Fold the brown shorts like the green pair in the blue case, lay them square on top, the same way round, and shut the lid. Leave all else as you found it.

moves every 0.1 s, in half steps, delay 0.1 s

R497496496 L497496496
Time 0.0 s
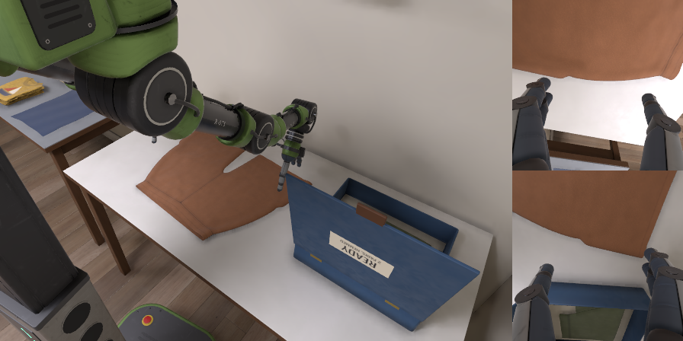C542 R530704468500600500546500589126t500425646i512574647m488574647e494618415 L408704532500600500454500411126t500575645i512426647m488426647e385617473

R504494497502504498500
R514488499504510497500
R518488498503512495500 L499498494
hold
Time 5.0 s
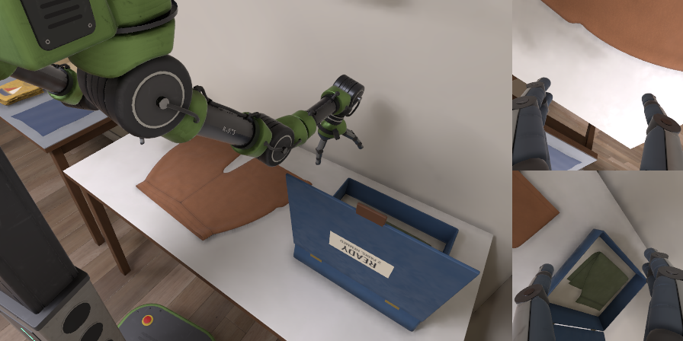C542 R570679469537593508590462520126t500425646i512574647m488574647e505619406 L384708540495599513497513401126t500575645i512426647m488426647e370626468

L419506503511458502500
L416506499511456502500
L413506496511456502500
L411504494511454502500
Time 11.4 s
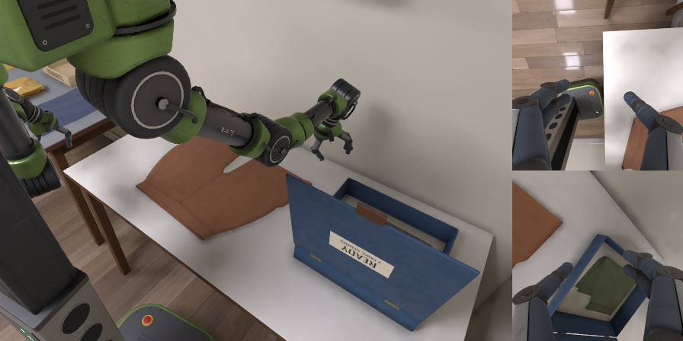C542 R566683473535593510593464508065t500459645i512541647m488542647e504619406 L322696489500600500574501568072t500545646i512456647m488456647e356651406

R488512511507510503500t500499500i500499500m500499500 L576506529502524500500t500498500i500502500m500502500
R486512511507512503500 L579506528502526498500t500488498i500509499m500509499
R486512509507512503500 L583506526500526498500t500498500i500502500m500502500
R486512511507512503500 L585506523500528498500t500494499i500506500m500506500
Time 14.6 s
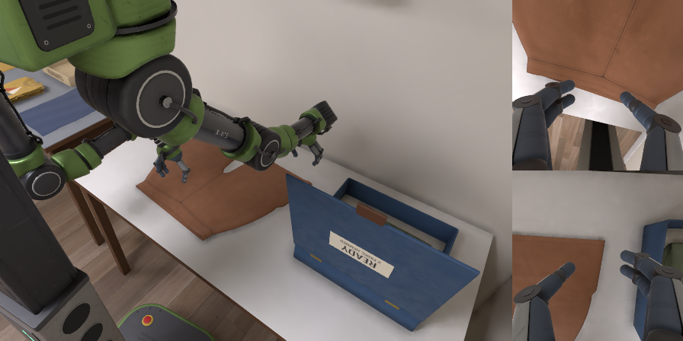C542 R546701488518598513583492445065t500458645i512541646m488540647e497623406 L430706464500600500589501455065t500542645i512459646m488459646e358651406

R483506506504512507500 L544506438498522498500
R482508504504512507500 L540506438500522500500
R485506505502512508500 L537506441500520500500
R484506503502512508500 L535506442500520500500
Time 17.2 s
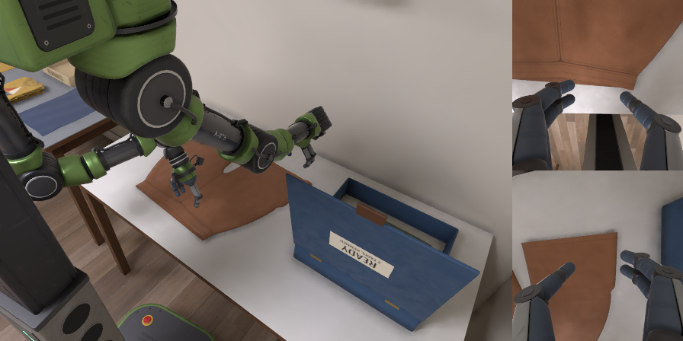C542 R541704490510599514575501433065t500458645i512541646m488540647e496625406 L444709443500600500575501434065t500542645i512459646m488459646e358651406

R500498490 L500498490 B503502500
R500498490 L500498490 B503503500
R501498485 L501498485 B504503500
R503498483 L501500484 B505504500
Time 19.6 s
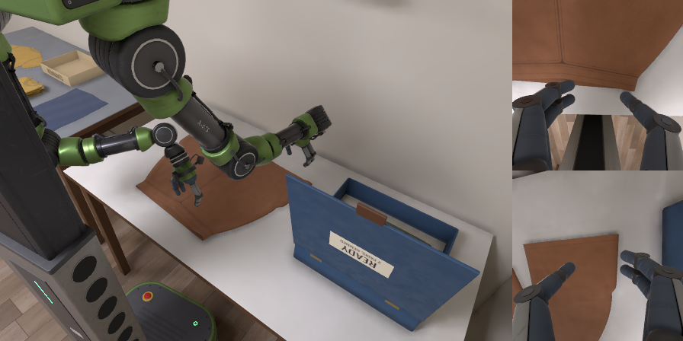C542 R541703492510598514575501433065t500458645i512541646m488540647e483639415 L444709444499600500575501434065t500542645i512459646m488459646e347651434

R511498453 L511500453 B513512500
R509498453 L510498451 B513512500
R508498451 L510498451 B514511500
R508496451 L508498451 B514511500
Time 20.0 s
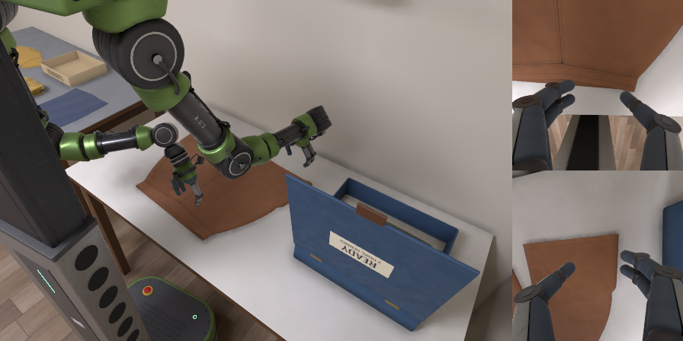C542 R541703492511598514575501433065t500458645i512541646m488540647e481641419 L444709444499600500575501434065t500542645i512459646m488459646e346651442

R511498453 L511500453 B514511501
R511500453 L511500455 B513511501
R509498455 L509500453 B513511500
R509498453 L507498454 B513511500
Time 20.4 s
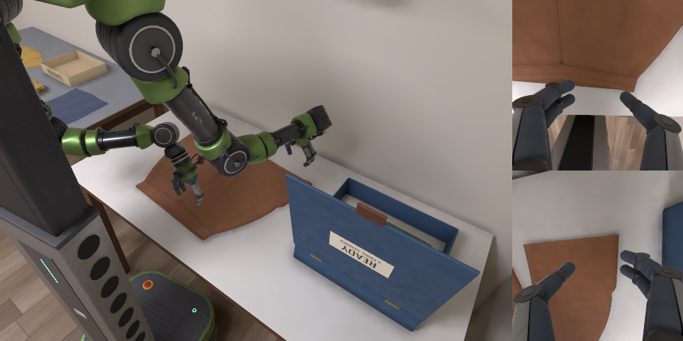C542 R541704492510598514575501433065t500458645i512541646m488540647e478642422 L444709444499600500575501434065t500542645i512459646m488459646e345651449

R507496456 L507498454 B513511500
R507498456 L508498458 B512510500
R508498460 L508500460 B511510500
R508498460 L508500460 B511510500
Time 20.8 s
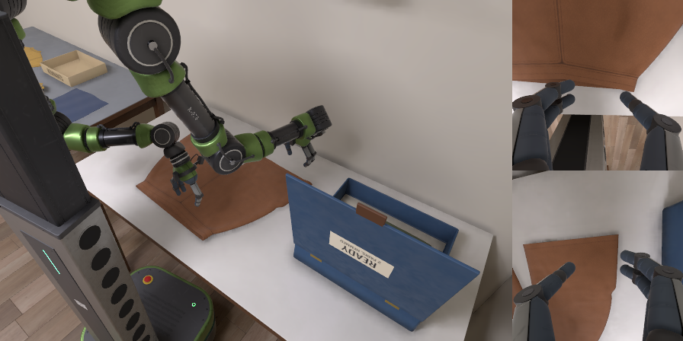C542 R541703492510598514575501434065t500458645i512541646m488540647e476643426 L444709444499600500575501434065t500542645i512459646m488459646e345651456

R508498460 L508498460 B511509500
R506498462 L506498462 B511509500
R507498464 L507498464 B510508500
R507498466 L507500466 B510508500
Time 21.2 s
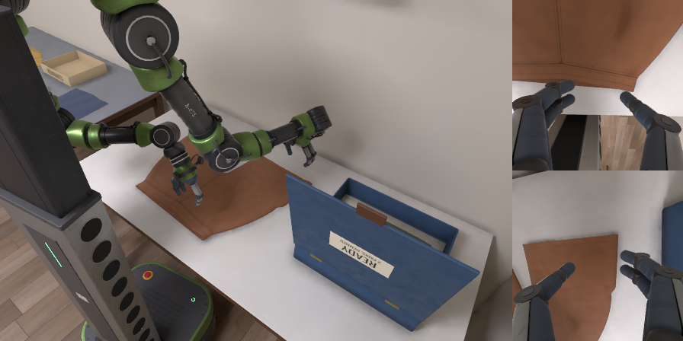C542 R541703492510599514575501434065t500458645i512541646m488540647e474644429 L444709444499600500575501434065t500542645i512459646m488459646e345651461

R506498468 L506500468 B509507500
R506498468 L504500469 B508507500
R504498471 L504498473 B507507500
R503498473 L504498473 B507506500
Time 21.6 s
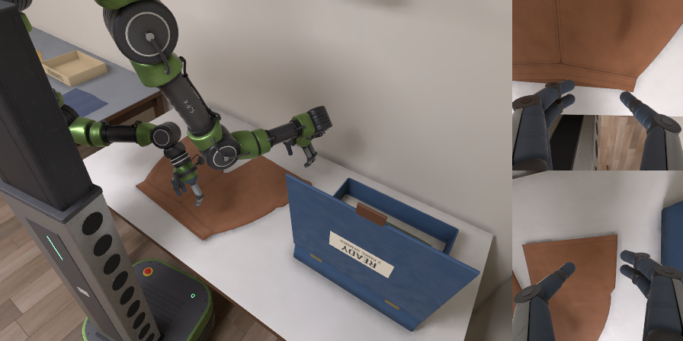C542 R541703491510599514575501434065t500458645i512541646m488540647e472645432 L444709444499600500575501434065t500542645i512459646m488459646e346651466

R501498477 L503498477 B507505500
R502498479 L502498479 B506505500
R503498483 L502500481 B505504500
R503498483 L501500484 B504503500
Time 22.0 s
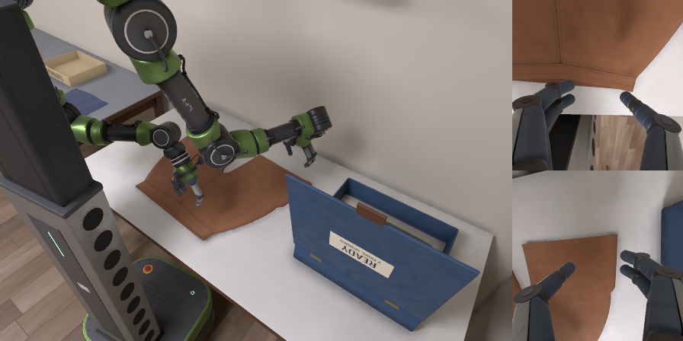C542 R541704491510599514575501434065t500458645i512541646m488540647e471645434 L445709444499600500575501434065t500542645i512459646m488459646e346651469

R501496485 L501500485 B503503500
R501498487 L500498488 B503503500
R498498492 L498498490
R499498494 L499498494
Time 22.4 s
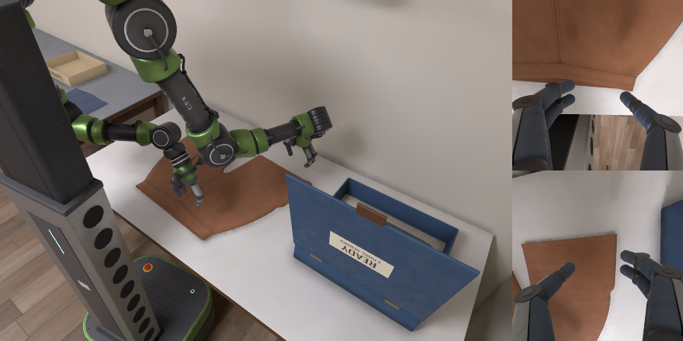C542 R541703491510599514575501434065t500458645i512541646m488540647e471645435 L444709443499600500575501434065t500542645i512459646m488459646e346651470

R494498493 L495500495500502498500
R493498487 L491500494 B500500502
R495498485500502500500 L490500492500504500500 B500500504
R498496482500504500500 L492498491 B500500507
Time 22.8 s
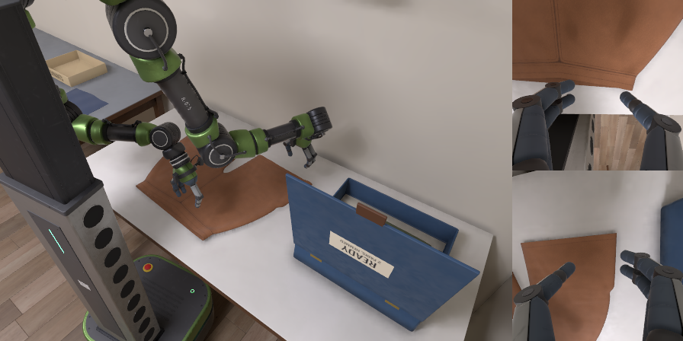C542 R541703490510599514575501434065t500458645i512541646m488540647e470645434 L444709443500600500575500434065t500542645i512459646m488459646e346651470

R503498477 L496498491500504500500 B500500509
R508498470500506500500 L500498488500506500500 B500501511
R512498461500508500500 L501500485500508500500 B500500513
R515498454500508498500 L503500483500508500500 B500500516
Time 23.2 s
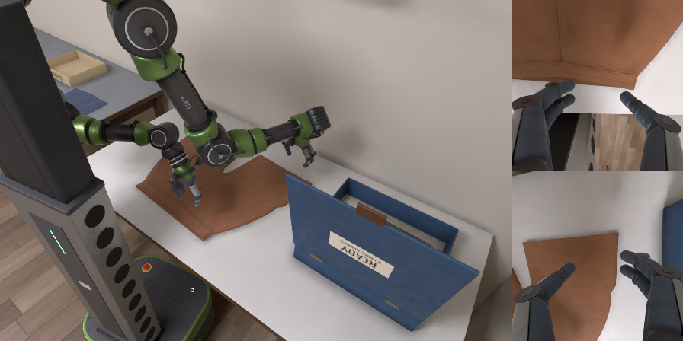C542 R540703491510599514575502434065t500458645i512541646m488540647e469646436 L443709443500600500575500434065t500542645i512459646m488459646e345651468

R518498447500508498500 L502500479500508500500 B500500518
R519498443500510500500 L503498477500510500500 B500500519
R520498439500512500500 L503498475500510500500 B500500520
R521498436500512500500 L505498474500512500500 B500500522
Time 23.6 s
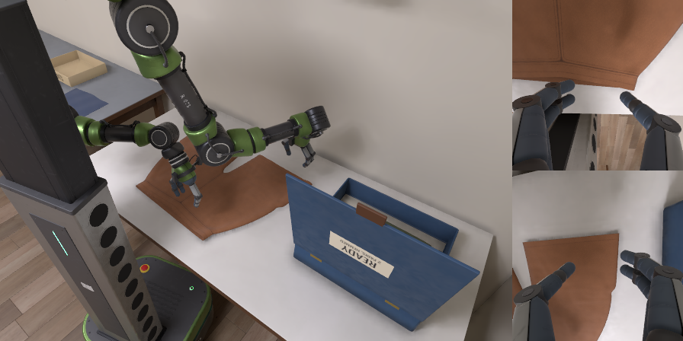C542 R540703492510598514575501434065t500458645i512541646m488540647e468646438 L443709443499600500575501434065t500542645i512459646m488459646e345651466

R525498432500512500500 L504500473500512500500 B500500523
R524498430500512500500 L504500473500514498500 B500500524
R526498427500514500500 L504498471500514498500 B500500524
R525498425500514498500 L504498471500514498500 B500500524
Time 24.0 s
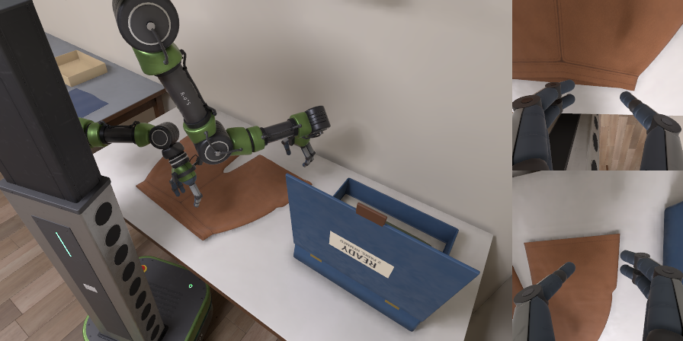C542 R540704492510598514575502434065t500458645i512541646m488540647e467647440 L443709443500600500575500434065t500542645i512459646m488459646e344651463

R525498425500514498500 L504498471500512500500 B500500524
R525498425500512498500 L504500471500512500500 B500500524
R524498428500512500500 L504500471500512500500 B500500524
R522498430500512500500 L503500473500512500500 B500500523
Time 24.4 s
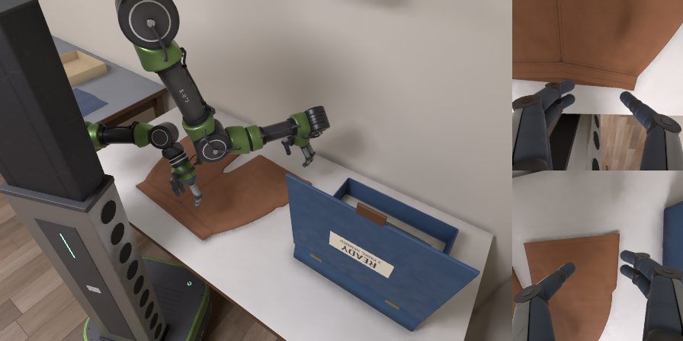C542 R540703492511598514575502434065t500458645i512541646m488540647e466647443 L443709443500600500576500434065t500542645i512459646m488459646e344651460

R523498434498512500500 L503498475500512500500 B500500521
R522498438498512500500 L503498475500512500500 B500500519
R521498443500510500500 L503498477500510500500 B500500518
R518498447500510500500 L504500479500510500500 B500500517
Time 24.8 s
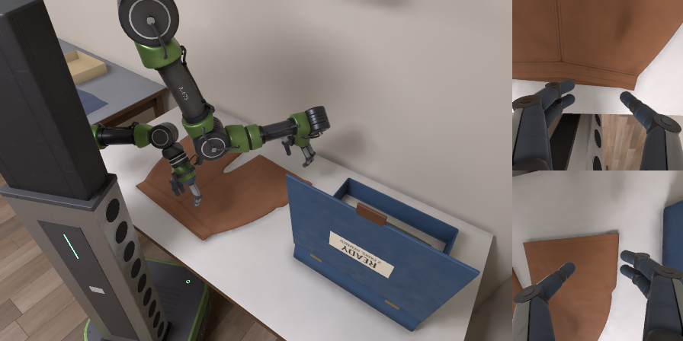C542 R540703491510598514575502434065t500458645i512541646m488540647e465647446 L443709443500600500575500434065t500542645i512459646m488459646e344650457

R515498452500508500500 L502500481500508500500 B500500514
R512498459500508500500 L501500484500508500500 B500500512
R509498465 L501498485 B500500510
R507498474500504498500 L500498488 B500500508
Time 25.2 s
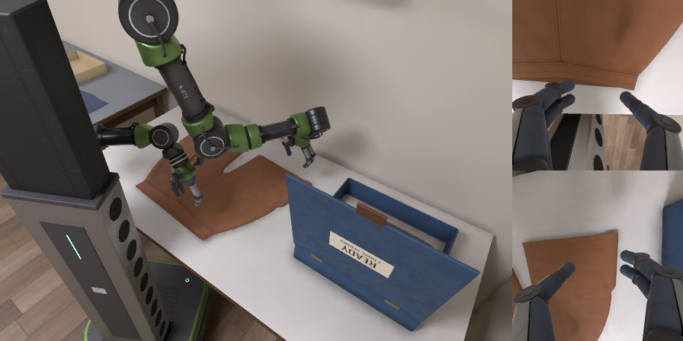C542 R540703491510598514575502434065t500458645i512541646m488540647e465647447 L443709443500600500575501434065t500542645i512459646m488459646e344650455

R504498481 L500498492500502500500 B500500504
B500500502
R501498494500502500500
hold
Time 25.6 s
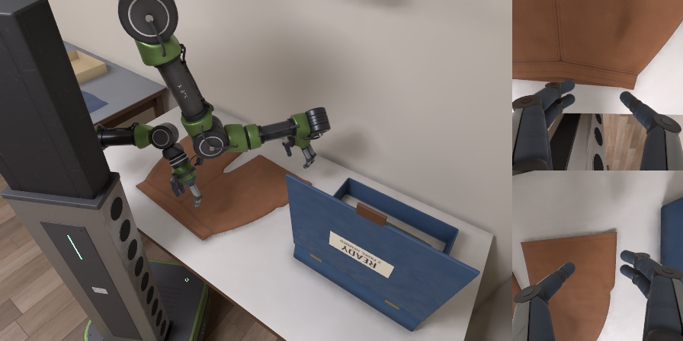C542 R541704490511598514575501433065t500458645i512541646m488540647e464648447 L444709443499600500575501434065t500542645i512459646m488459646e344650455

hold
hold
R498500498 L498502498
R498512498e502514500 L498514498e502514500
R498530498e502532500 L498530498e502532500
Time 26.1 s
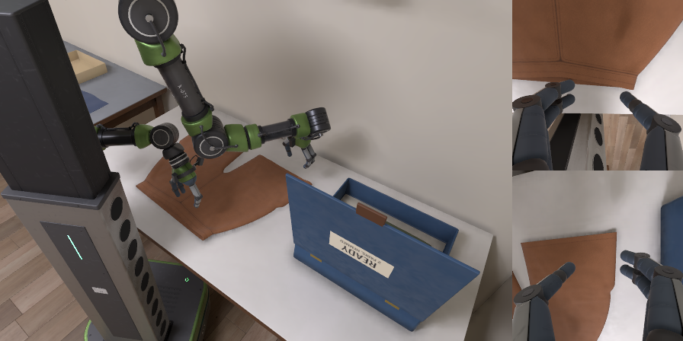C542 R541704490511598514574501433065t500458645i512541646m488540647e464648447 L444709443499600500575501434065t500542645i512459646m488459646e344650455

R498544498e502548500 L498546498e502548500
R498548498e500552500 L498548498e502552500
R498536498e500542500 L498538498e502542500
hold
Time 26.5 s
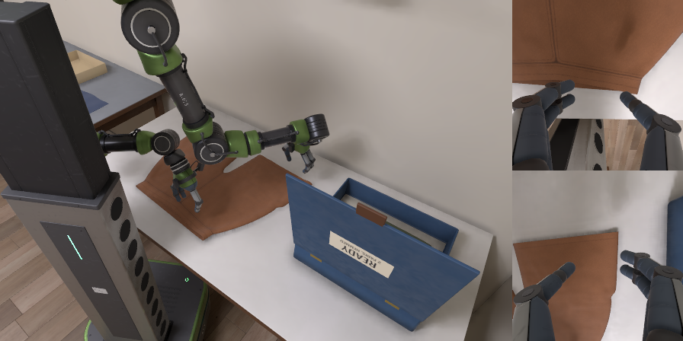C542 R541711490511598514574501433065t500458645i512541646m488540647e464655447 L443716443499600500575501434065t500542645i512459646m488459646e344658455

hold
L498502498
R498500498
hold
hold
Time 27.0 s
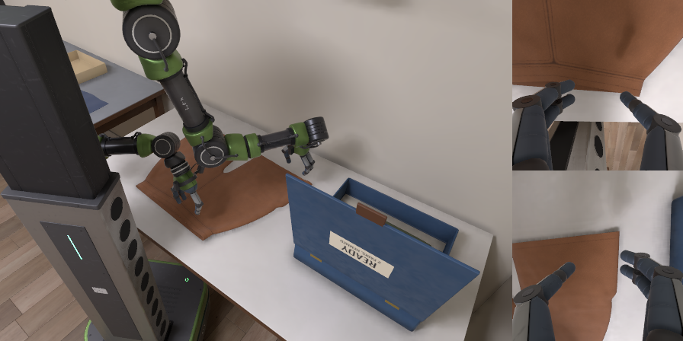C542 R541712490511598514574501433065t500458645i512541646m488540647e464656447 L443717443499600500575501434065t500542645i512459646m488459646e344659455

hold
R502508498498500502500t500505500i500495500m500495500 L506506491t500495500i500505500m500505500
R505518497496498503500 L513512483
R511530496495498505500t500505500i500495500m500495500 L521520475502500502500t500495500i500505500m500505500
R515538495493498508500i500498500m500498500 L528526470i500502500m500502500
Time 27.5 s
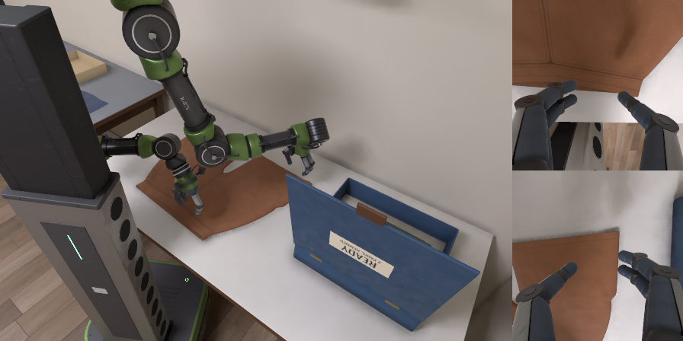C542 R541715490509599513575502434056t500463645i512536647m488536647e466656448 L445719441499600501575501434057t500537645i512464646m488464646e346659455

R519542494494498509500t500509499i500493499m500493499 L533530462t500491498i500507499m500507499
R519546492494496509500t500503500i500498500m500497500 L537532460502500502500t500497500i500502500m500502500
R519548492492496510500t500508499i500493499m500493499 L536534458t500491498i500507499m500507499
R519550492492496510500t500497501i500501501m500502501 L536534458502502502500t500503501i500499501m500499501
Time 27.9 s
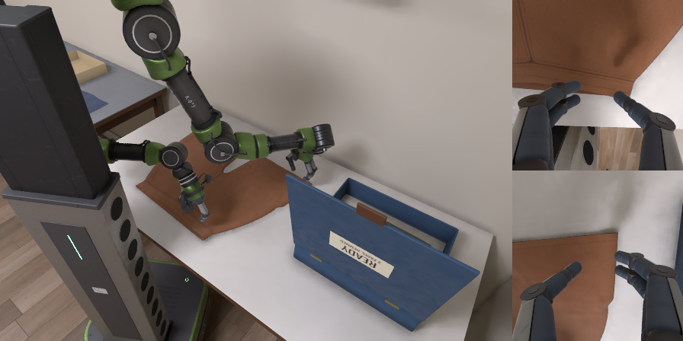C542 R545723488503600508576503435044t500470645i512531646m488530646e473653449 L452725434498600502575503434044t500530644i512469646m488469646e353657453

R519548492492498510500 L535534460502500502500
R517546492492498510500 L533532461
R517540492493498508500m500501500 L530528465500500502500
R513534495495498507500 L526522470
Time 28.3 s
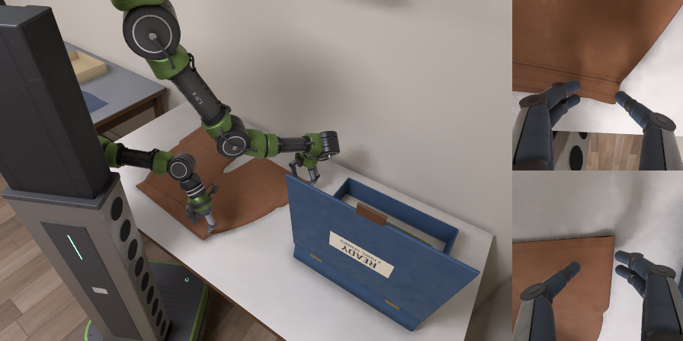C542 R548730487498600505576505436050t500466646i512533647m488534647e482649452 L456729429497600503575505434050t500534645i512467647m488467647e361655451

R507522496497498505500 L516514480
hold
L501502496502500500500
R498498498
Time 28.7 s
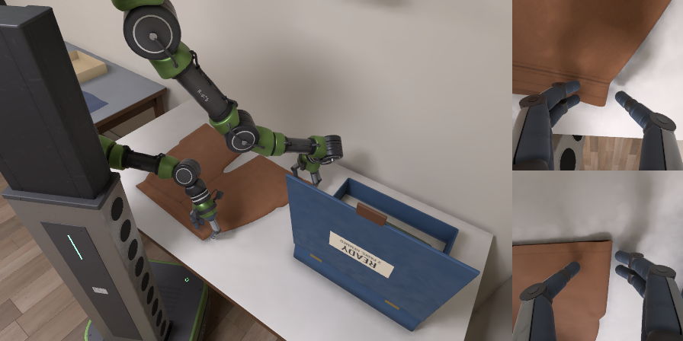C542 R549733487496600503577506436050t500465646i512533647m488533647e487646453 L459731427496600503574505433051t500535645i512467647m488467647e365653450

hold
L498500498500500500500
hold
R498504498 L498508498
R498510498 L498516498
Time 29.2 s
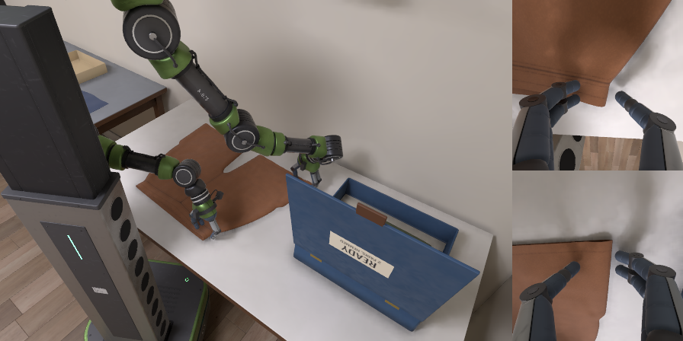C542 R549733487496600503577505436050t500465646i512533647m488533647e487646453 L459731427496600503574505433051t500535645i512467647m488467647e365653450

R498514498 L498522498
R498514498 L498524498
R498512498 L498522498
R496510499i500501500 L498518498
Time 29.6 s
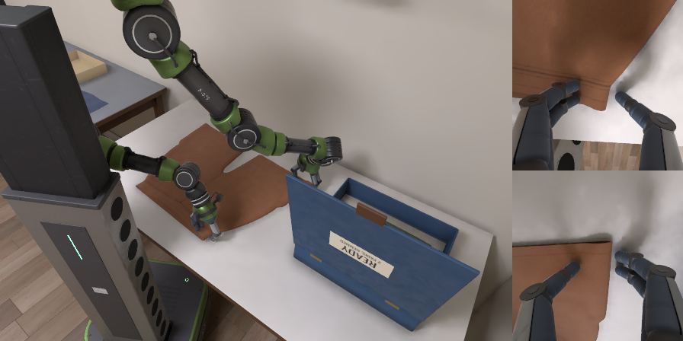C542 R549735487496600503577505436050t500465646i512532647m488533647e488645453 L459735427496600503575505433050t500534645i512467647m488467647e366653449

R496508501i500502500m500501500 L498516500
R496504501m500502500 L496512501
L496508501t500502501
Ri500502501 L496506501t500503501m500501500
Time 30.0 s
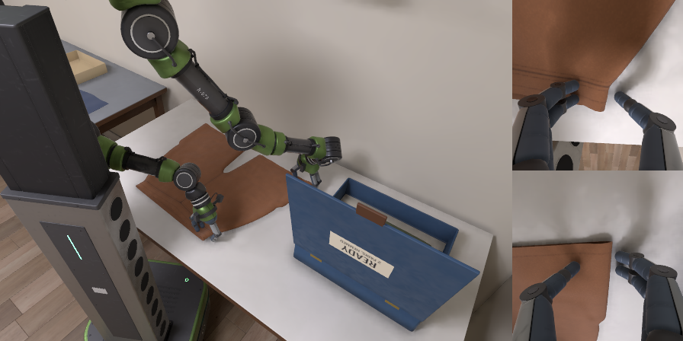C542 R549735487497600503577504436050t500465646i512533646m488533646e488645453 L459735427497600503574505433051t500533645i512466647m488466647e366652449

L496504501i500501499
Rm500502501
Ri500503501 L496502501t500504501
Li500501500m500501499
hold
Ri500503501
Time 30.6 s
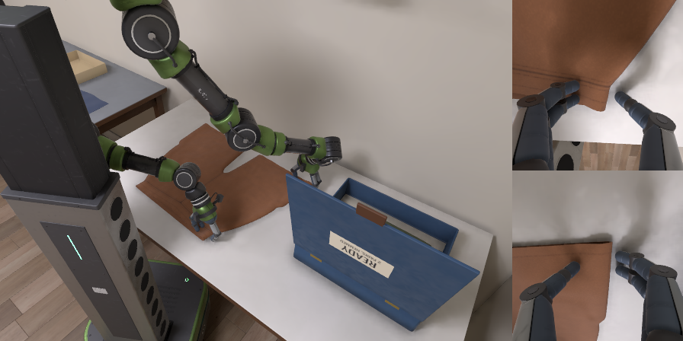C542 R549735487496600503577505436051t500465646i512534646m488534646e488645453 L459735427496600503574505433051t500534646i512467647m488466646e366653449

Li500500501
hold
Lm500500501
Lt500504501
Rt500505500i500497501m500497501 Lt500497501i500504500m500504501
R496504499498500498500i500495500m500495500 L498504500498500498500t500495500i500505500m500505500
R496506499497500495500t500505500 L498506500497500495500i500505500m500505500
R494504499497500495500t500506500i500495500m500495500 L496506501497500495500t500494500i500506500m500506500
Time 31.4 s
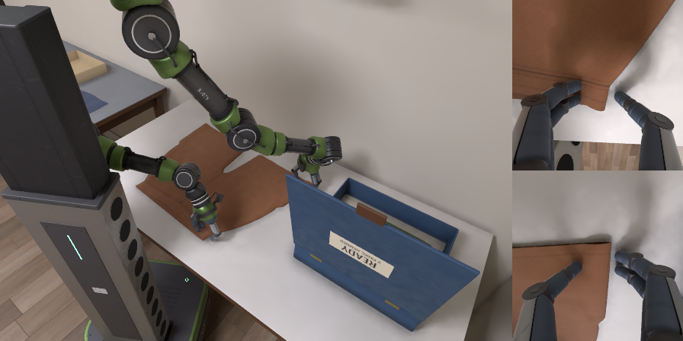C542 R549735487498600502577503436045t500470646i512532647m488531647e487646453 L459735427497600502574503433045t500532646i512470647m488469647e365653450

Ri500495500m500495500 Lt500494500
Rt500506500i500495500m500495500 Lt500494500i500506500m500505500
Rt500506500i500495500m500495500 L498504498498500498500t500494500i500506500m500505500
Rt500506500i500495500m500495500 Lt500494500i500506500m500506500
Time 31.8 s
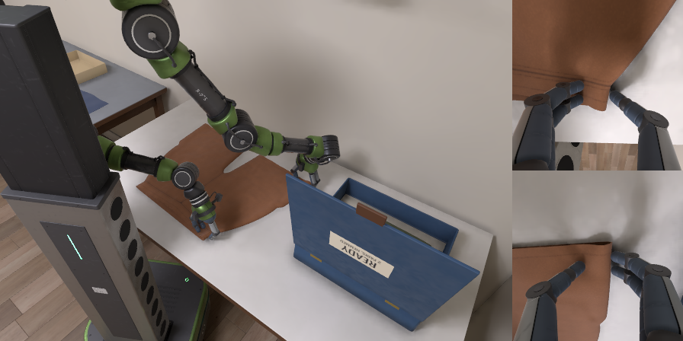C542 R549735488499600501577502436032t500475646i512525647m488525647e486647453 L459735427499600501575502433033t500524646i512474647m488473647e364653450

R499504496t500506500i500495500m500495500 Lt500494500i500506500
Rt500506500i500495500m500495500 L498502498t500494500i500506500m500505500
Rt500500499i500495500m500495500 Lt500494500i500506500m500505500
Rt500499500i500495500m500495500 L498504498t500494500i500506500m500506500
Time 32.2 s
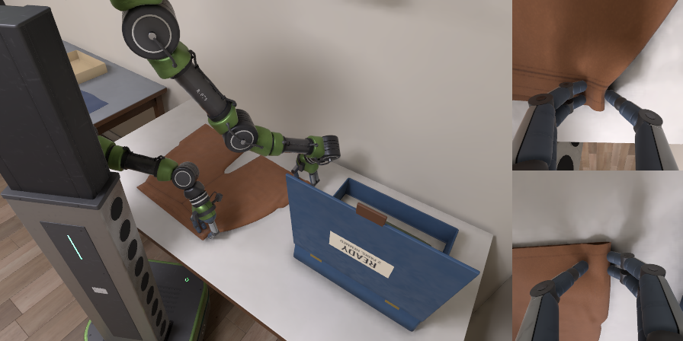C542 R549735487499600502577502436025t500478646i512520647m488520647e486647453 L459735427499600501575502433023t500518646i512478647m488477647e364653450

Ri500495500m500495500 Lt500494500i500506500m500506500
R497502496i500495500m500495500 Lt500493500i500506500m500506500
Ri500495500m500495500 Lt500493499i500507499m500506499
Ri500495500m500494500 Lt500493499i500507499m500506499
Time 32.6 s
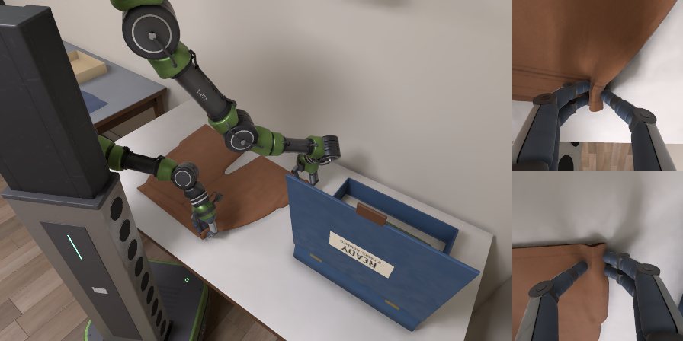C542 R549735487499600502577502436020t500477645i512515647m488515647e486647453 L459734427499600501575501433012t500511646i512482647m488482647e364653450

Ri500494500m500494500 L498504498t500493499i500507499m500506499
Ri500494500m500494500 Lt500494500m500505500
Ri500494500m500494500 Lt500494500i500506500m500505500
Ri500494499m500493499 Lt500494499m500505500
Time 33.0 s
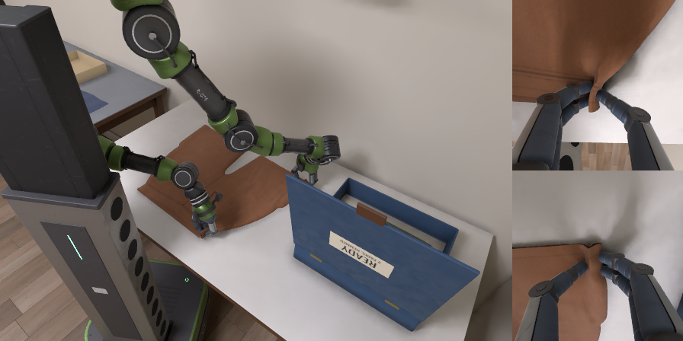C542 R549735487499600502577502436015t500477646i512508647m488509648e486647453 L459734427499600501575501433004t500506647i512485647m488485647e364653450

Ri500494499m500493499 Lt500497499i500501500m500506500
Ri500494500m500493499 Lt500492497i500506498m500505499
Ri500495500m500494499 Lt500484492i500513495m500512495
Rt500506498i500497498m500495497 Lt500476486i500519492m500518492
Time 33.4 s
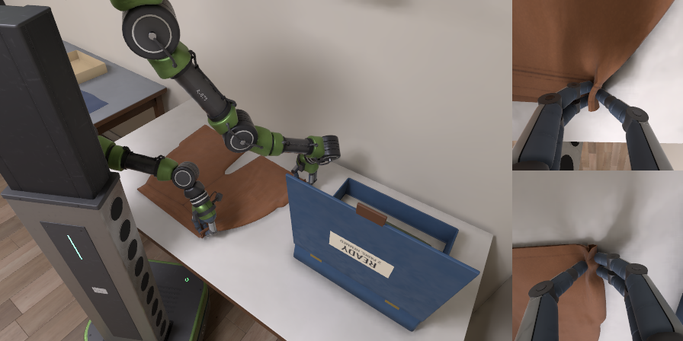C542 R549735487499600501577502436009t500477646i512502647m488503647e486647453 L459734427499600501575501433002t500504647i512486647m488485648e364653450

Rt500516495i500491495m500489495 Lt500475484i500521491m500520491
Rt500523491i500486492m500484491
R498502498t500521491i500485492m500485492
hold
hold
